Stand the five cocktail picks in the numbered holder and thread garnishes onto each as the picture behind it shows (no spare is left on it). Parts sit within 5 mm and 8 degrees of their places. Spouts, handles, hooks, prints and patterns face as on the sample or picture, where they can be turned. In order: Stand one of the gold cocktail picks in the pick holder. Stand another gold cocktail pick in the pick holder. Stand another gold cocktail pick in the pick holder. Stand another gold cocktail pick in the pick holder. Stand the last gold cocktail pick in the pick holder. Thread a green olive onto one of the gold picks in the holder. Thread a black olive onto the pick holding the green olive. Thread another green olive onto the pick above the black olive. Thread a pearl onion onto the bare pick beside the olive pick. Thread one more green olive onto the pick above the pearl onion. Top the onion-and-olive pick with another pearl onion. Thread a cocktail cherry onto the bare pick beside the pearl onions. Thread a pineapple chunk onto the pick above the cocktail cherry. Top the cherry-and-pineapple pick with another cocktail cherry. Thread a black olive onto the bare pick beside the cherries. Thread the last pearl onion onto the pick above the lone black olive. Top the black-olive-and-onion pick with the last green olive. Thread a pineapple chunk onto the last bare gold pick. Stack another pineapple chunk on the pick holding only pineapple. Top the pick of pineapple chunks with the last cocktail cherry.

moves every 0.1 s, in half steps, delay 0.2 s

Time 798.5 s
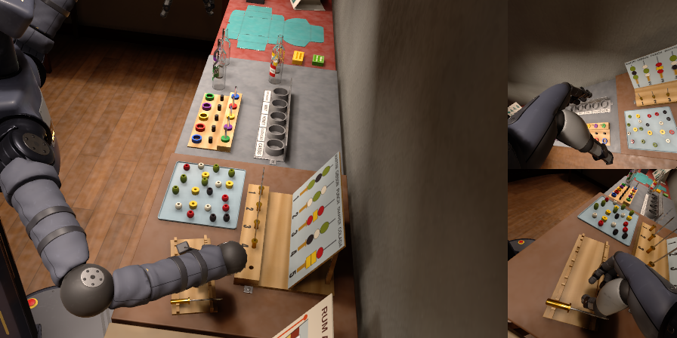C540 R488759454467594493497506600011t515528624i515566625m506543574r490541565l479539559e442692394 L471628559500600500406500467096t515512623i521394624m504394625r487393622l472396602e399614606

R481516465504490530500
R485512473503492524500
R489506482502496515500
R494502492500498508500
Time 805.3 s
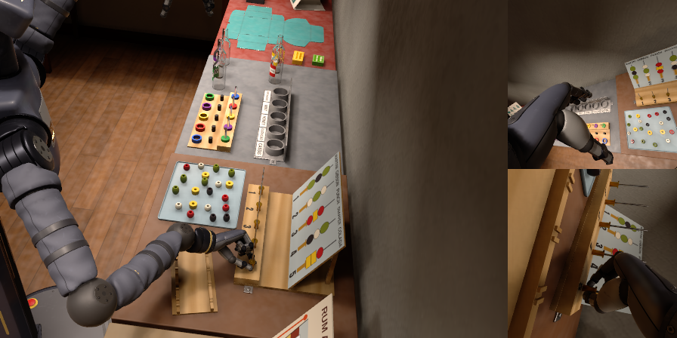C540 R522764475574557464547495588001t515535624i516557625m506545563r489543556l478541551e440714403 L471628559500600500406500467096t515512623i521394624m504394625r487393622l472396602e399614606

hold
hold
hold
hold
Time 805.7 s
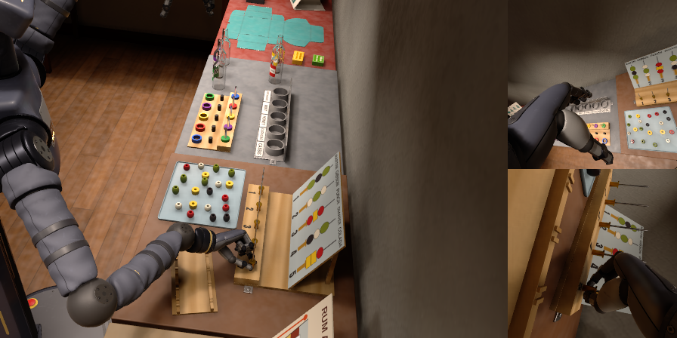C540 R522764475574557464547495588000t515536624i516557626m506545563r489543556l478541551e440714403 L471628559500600500406500467096t515512623i521394624m504394625r487393622l472396602e399614606

R498498499t503509497
Rt501504499i501495499
Rt499500500i500501500
Rt499498500i500502500
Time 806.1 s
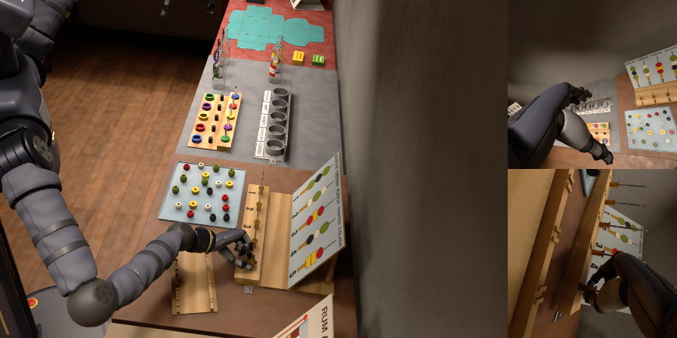C540 R522764474574557464547495588001t516535624i516557626m506545563r489543556l478541551e440714403 L471628559500600500406500467096t515512623i521394624m504394625r487393622l472396602e399614606

Rt500497500i500503500
Rt500496500i499504500
Rt500494500i499507500m500499503r500499502l500499502
R493496504t500496500m500500504r500498506l501498505
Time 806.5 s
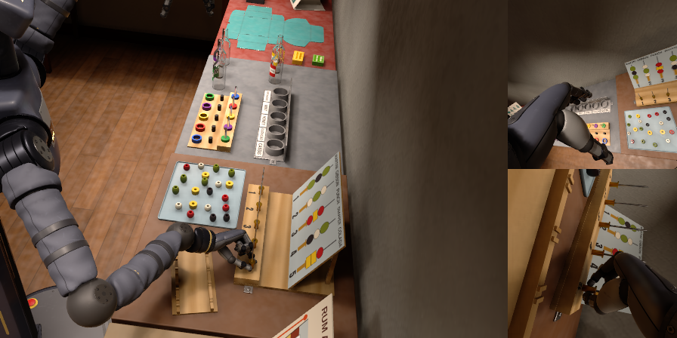C540 R522764474574557464547495588005t515533624i516560626m506545563r489543556l478541551e440714402 L471628559500600500406500467096t515512623i521394624m504394625r487393622l472396602e399614606

R481488509i500503499m500497506r500499505l500499504
R469480514m500499507r500499503
R459474519m500500504r500500502l500500502
R458472521m500501504
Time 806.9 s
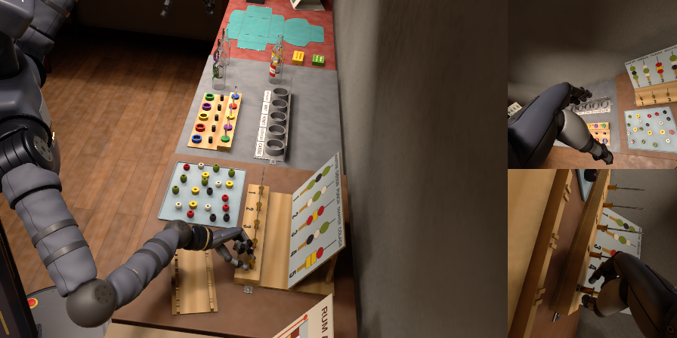C540 R520763476574557464547495588011t515528624i515566625m507543568r490541561l478540555e440713402 L471628559500600500406500467096t515512623i521394624m504394625r487393622l472396602e399614606

R465478519r500500502
R478486512r500500502l501500502
R488494507m500500502r500500502
Rr500500502
